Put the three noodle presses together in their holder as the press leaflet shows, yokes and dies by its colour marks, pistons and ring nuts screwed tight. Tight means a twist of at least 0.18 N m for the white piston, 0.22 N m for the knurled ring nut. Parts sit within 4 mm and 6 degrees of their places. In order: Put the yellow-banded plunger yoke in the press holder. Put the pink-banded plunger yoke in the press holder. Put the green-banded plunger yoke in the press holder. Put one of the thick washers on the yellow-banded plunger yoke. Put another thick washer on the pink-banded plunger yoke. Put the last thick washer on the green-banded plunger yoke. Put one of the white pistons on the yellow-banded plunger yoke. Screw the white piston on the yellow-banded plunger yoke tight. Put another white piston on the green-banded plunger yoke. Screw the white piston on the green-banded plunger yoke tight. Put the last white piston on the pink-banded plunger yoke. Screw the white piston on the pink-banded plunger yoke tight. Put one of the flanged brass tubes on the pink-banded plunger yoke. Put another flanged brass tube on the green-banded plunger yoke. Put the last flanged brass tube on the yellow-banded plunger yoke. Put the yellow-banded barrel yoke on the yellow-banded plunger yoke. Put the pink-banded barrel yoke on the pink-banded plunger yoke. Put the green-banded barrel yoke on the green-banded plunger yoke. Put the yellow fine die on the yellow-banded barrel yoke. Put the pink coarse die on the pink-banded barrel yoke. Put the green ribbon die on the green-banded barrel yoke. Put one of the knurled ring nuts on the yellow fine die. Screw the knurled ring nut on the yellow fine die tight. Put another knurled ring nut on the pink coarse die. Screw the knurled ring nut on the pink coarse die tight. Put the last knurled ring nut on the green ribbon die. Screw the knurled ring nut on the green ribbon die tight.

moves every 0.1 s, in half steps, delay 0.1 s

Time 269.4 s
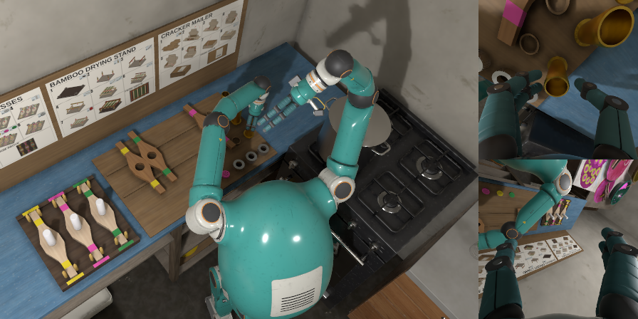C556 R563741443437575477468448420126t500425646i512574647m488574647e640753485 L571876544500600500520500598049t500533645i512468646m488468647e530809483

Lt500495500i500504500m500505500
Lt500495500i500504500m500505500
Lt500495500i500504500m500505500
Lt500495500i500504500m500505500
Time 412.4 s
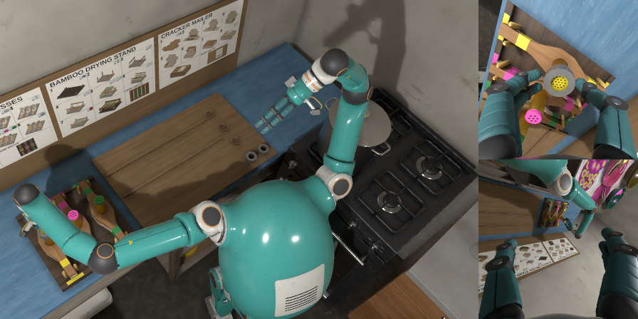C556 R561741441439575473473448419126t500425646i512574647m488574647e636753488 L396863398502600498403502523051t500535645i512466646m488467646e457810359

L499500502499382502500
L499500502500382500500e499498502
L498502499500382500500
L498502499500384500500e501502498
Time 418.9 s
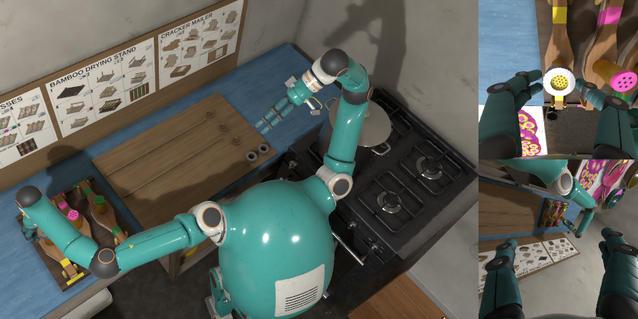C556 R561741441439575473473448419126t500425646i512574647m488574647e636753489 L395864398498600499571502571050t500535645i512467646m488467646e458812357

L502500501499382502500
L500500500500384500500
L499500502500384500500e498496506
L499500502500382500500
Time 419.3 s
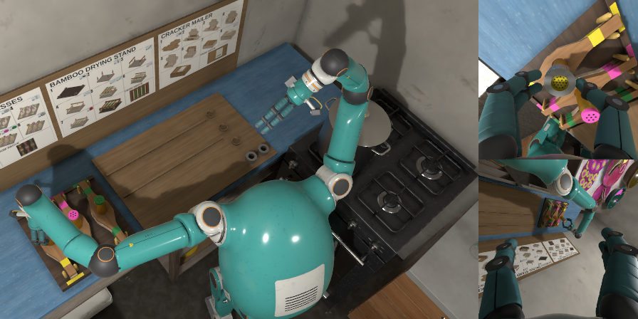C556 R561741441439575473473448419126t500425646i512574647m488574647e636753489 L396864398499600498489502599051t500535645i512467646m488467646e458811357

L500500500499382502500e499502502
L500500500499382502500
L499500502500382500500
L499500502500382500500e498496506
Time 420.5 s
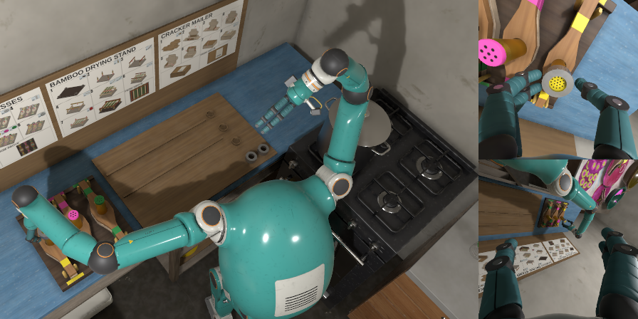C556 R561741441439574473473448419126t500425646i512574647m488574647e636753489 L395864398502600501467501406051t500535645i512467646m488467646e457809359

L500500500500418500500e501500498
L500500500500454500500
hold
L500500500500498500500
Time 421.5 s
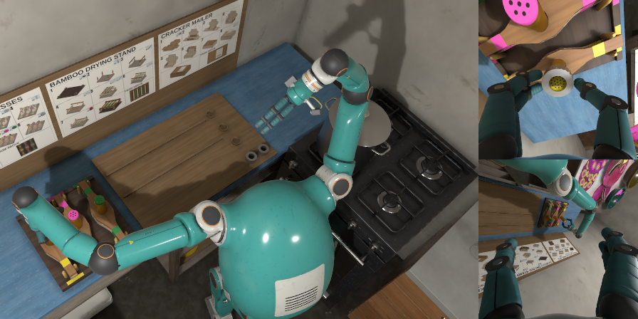C556 R561741441439575473473448419126t500425646i512574647m488574647e636753489 L395864398501600502527501404046t500532645i512469646m488469646e458809358

Lt500501500i500504500m500504500
Lt500496499i500502500m500502500
Lt500486496i500509498m500509498
Lt500477493i500515496m500515496
L500500500500504500500t500475492i500519495m500518495
L500502500500518500500i500520495m500519495
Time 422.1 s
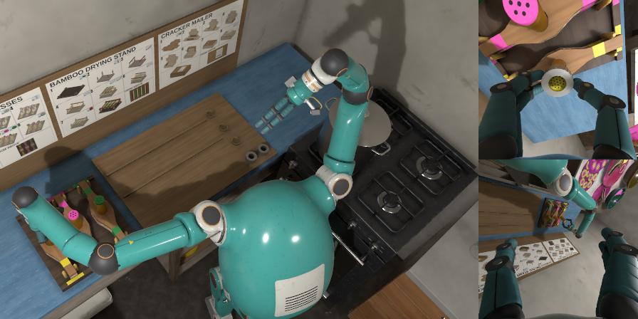C556 R561741441439575473473448419126t500425646i512574647m488574647e636753489 L395864398501600502527501404041t500529645i512471646m488472646e458809358

L500506500500538500500i500521494
L502510501500572500500e497504501
L502512501500602500500e494506504
L502512501499616497500e498504504
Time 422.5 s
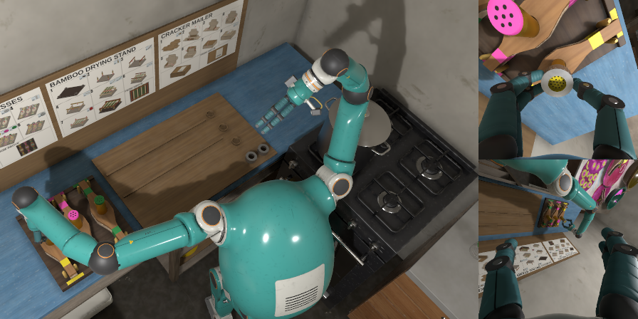C556 R561741441439574473473448419126t500425646i512574647m488574647e636753489 L395864398501600502496502400039t500528645i512471646m488472646e457809358

L502512501499618497500e498504504
L503512499498618499500e500504500
L503512497498618499500e501504498
L503514497499618497500e501504498
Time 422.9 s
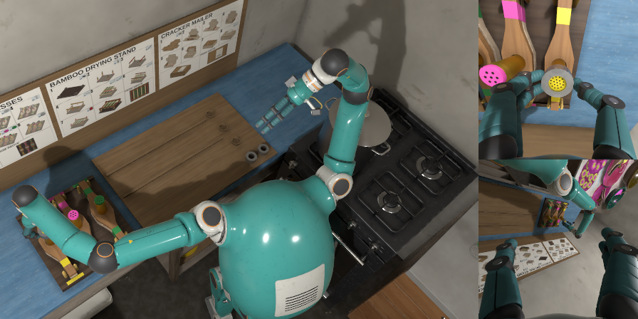C556 R561741441439574473473448419126t500425646i512574647m488574647e636753489 L395865399501600500420501440039t500529645i512472646m488473646e457810359

L503516497499618497500e502504496
L504518495499618497500e502506494
L504520495499620497500e503508493
L502520494499620497500t500475491i500519495e506504492
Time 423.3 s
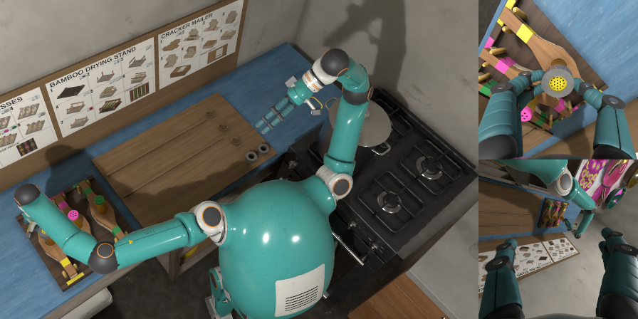C556 R561741441439574473473448419126t500425646i512574647m488574647e636753489 L395865399501600499403501524039t500529645i512472646m488474646e457810359

L501522492499620497500e503508493
L501522492498618499500e504508491
L499520491498616499500e506506490
L499520491499618497500e503508493
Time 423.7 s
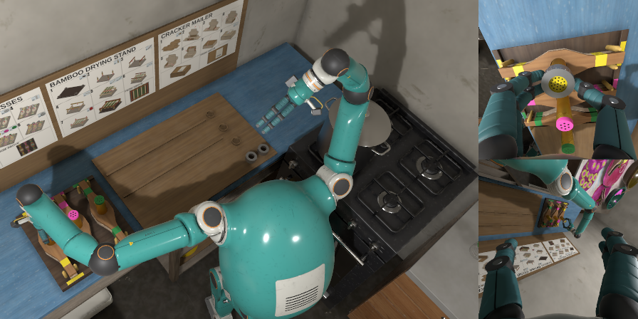C556 R561741442439574473473448419126t500425646i512574647m488574647e636753489 L396866399499600498459501591039t500529645i512472645m488474645e457811358

L498518490499618497500e506508490
L497518492501618498500e503504493
L496518494500618500500e503506493
L496518494498618499500e502508494
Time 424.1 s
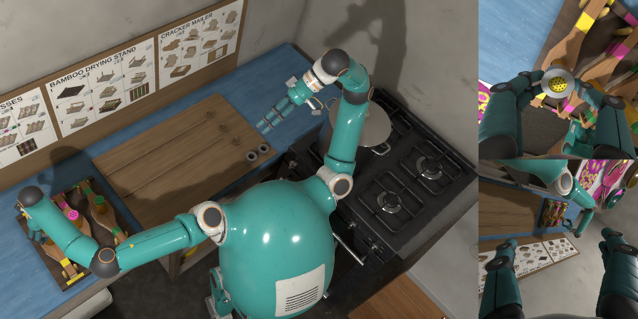C556 R561741441439574473473448419126t500425646i512574647m488574647e636753489 L396866398498600500546501589039t500529645i512472645m488474645e458812357

L497516497499620497500e501506498
L497516497499620497500e501508498
L496516498499616497500e500506500
L496516498499602497500e499502502
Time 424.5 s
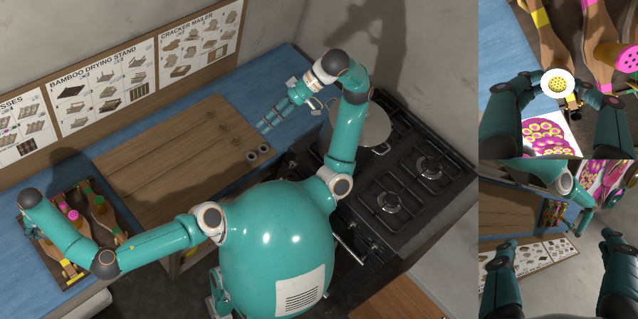C556 R561741441439574473473448419126t500425646i512574647m488574647e636753489 L396866398497600501598502520039t500528645i512472645m488474645e458813356

L498516499499582497500e499502502
L498516499499548497500
hold
hold
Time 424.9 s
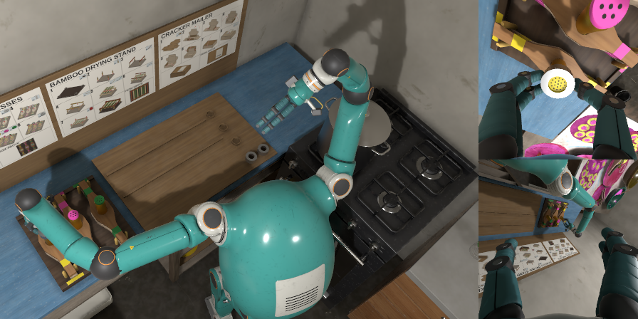C556 R561741441439574473473448419126t500425646i512574647m488574647e636753489 L395866398499600502593502463039t500528645i512472645m488474645e458813356

L500516500
Lt500481494i500515497m500513497
L500508500t500494498i500505499m500504499
L500500500t500501500i500499500m500499500
L500488500t500502500i500498500m500498500
L503474503500500500500t500502500i500497500m500497500
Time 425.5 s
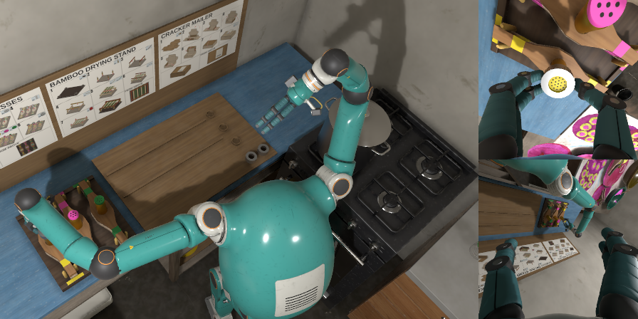C556 R561741441439574473473448419126t500425646i512574647m488574647e636753489 L395866398499600502592502462041t500530645i512471646m488473645e458813357

L517458511500494500500t500503500i500496500m500496500
L535454521500486500500t500508500i500494500m500490500
L556472536500476500500t500507501i500495501m500491501
L575492549501466498500i500496501m500494501
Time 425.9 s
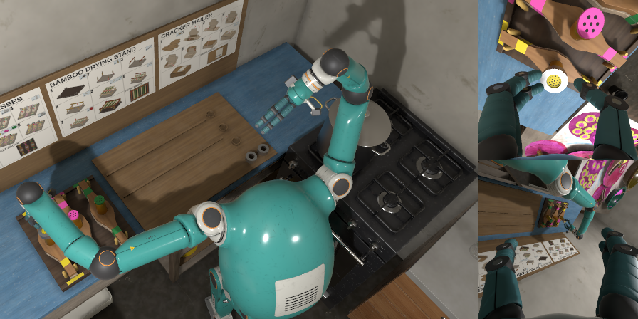C556 R561741441439575473473448419126t500425646i512574647m488574647e636753488 L399858400499600502594502466051t500535645i512466646m488468646e459812356

L584502552501462498500
L586502553501462498500
L584502554499462497500
L585504555501462498500
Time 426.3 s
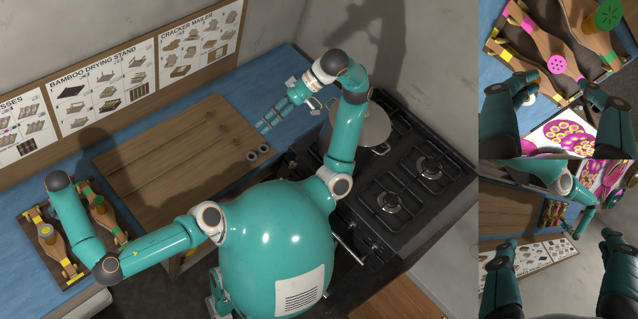C556 R561741441439575473473448419126t500425646i512574647m488574647e636753489 L417857411498600502600502493060t500539646i512463647m488462647e461812352

L585504555501462498500e495500507
L584502554502462496500e489500515
L584502554502462496500e487494521
L585504555501462498500e485488526
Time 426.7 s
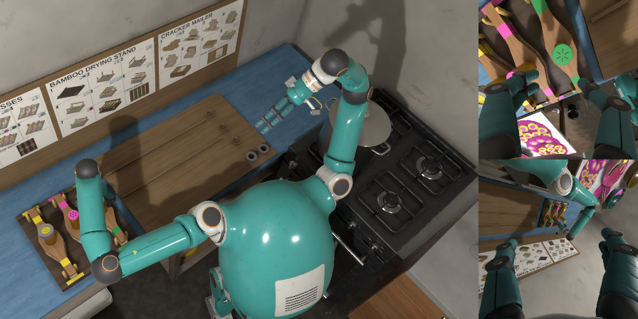C556 R561741441439575473473448419126t500425646i512574647m488574647e636753489 L435857423499600501598501521060t500539646i512463647m488462647e460811354

L586506553501462498500e482486534
L586506553501462498500e479482541
L584510554501462498500e477480551
L584514554499460497500
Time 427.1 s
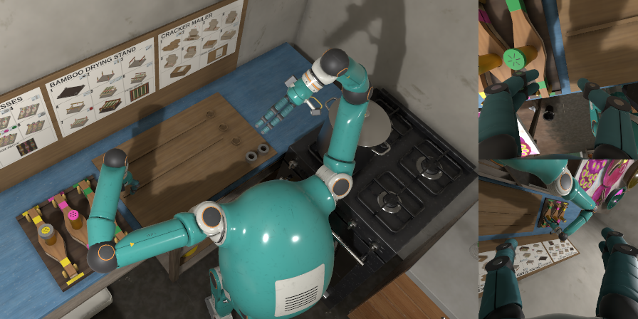C556 R561741441439575473473449419126t500425646i512574647m488574647e636753489 L454858435499600501588501548060t500539646i512463647m488462647e456808361

L584514552499460497500
L583512552501462498500
L584514554501462498500
L585514555500462500500
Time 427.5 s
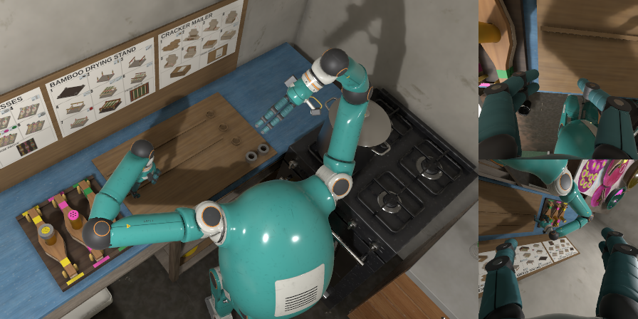C556 R561741441439575473473448419126t500425646i512574647m488574647e636753489 L473861447499600501570500571060t500539646i512463647m488462647e451802376

L584514554500462500500
L582514553501462498500e502470605
L584514552501462498500
L584512554502462501500
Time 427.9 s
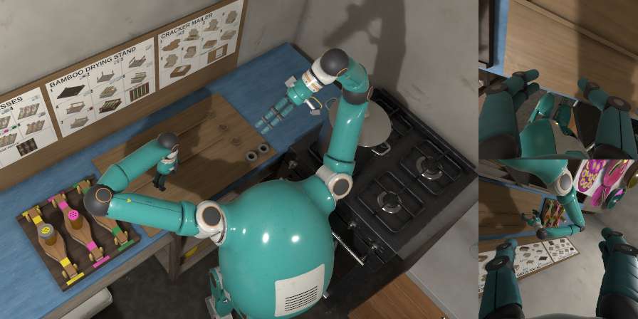C556 R561741441439575473472449419126t500425646i512574647m488574647e636753489 L492864460500600500547500588060t500539646i512463647m488462647e449796400

L584516554500462500500
L584514554501462498500e537482609
L584514554501460498500e548480604
L584514554502460501500
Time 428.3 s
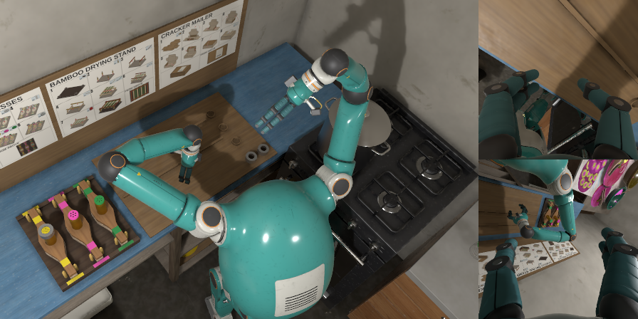C556 R561741441439575473472448419126t500425646i512574647m488574647e636753489 L511867472499600500520500598060t500539646i512463647m488462647e456791426

L582514553502462501500
L584514554501464498500
L584514554501464498500e570498581
L584514554502462501500e575498575
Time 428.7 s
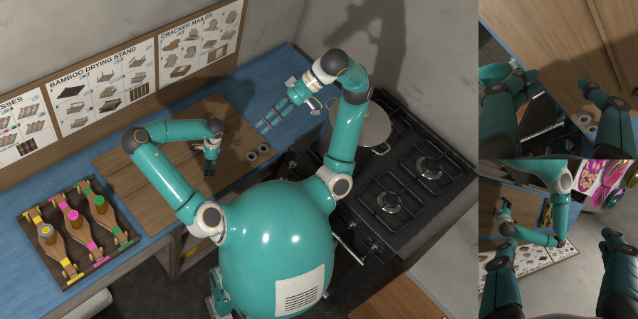C556 R561741441439575473472448419126t500425646i512574647m488574647e636753489 L530871484499600500491500600060t500539646i512463647m488462647e469790447

L582512553502462501500e578502567
L584514552501462498500e579504559
L584514554501462498500
L582514553500464500500
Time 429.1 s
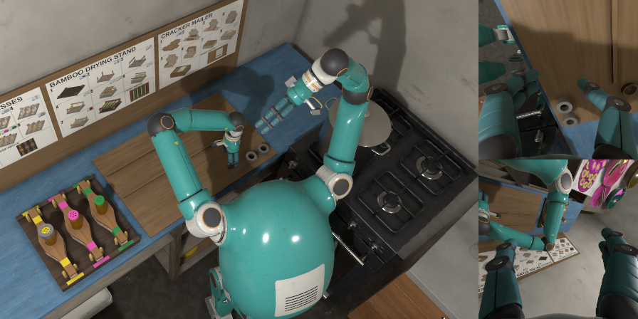C556 R561741441439575473473448419126t500425646i512574647m488574647e636753489 L549873496500600500462500593060t500539646i512463647m488462647e487790463

L580512553502464501500
L577516549503466499500
L556522536503476499500
L536526524501484498500
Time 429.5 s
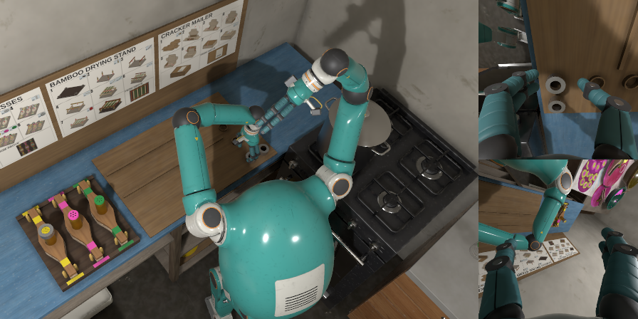C556 R561741441439575473473448419126t500425646i512574647m488574647e636753488 L567877507500600500438500579060t500539646i512463647m488462647e506794473

L515518511
hold
L500500500502500501500
hold
